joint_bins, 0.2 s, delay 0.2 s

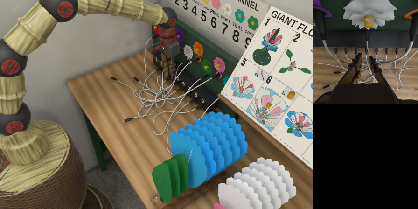R joints -4 18 31 71 0 56 -3, 697 51 96, 6 0 -100, 13 -99 1, 24. Torso joints 67. Camera 179 -831 919, 32 63 -71, 88 -48 -4

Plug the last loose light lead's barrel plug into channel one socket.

120 111 134 146 130 122 79 45 128
